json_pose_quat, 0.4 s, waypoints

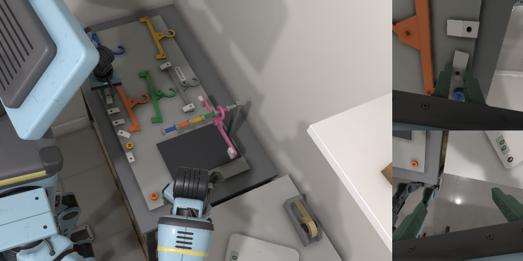R 376 -301 1081, 0 1 -100, 43 -91 -1, 110. L 353 322 821, 1 1 -100, -99 15 -1, 20. Base. Camera 188 -583 2072, 28 43 -86, 90 -42 8
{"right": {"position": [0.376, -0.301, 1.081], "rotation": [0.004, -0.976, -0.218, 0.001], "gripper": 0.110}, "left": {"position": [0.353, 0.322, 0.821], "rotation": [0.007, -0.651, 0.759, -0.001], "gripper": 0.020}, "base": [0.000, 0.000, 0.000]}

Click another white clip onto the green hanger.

{"right": {"position": [0.376, -0.301, 1.080], "rotation": [0.002, -0.975, -0.224, 0.001]}, "left": {"position": [0.398, 0.272, 0.858], "rotation": [0.005, -0.450, 0.893, 0.002], "gripper": 0.000}}
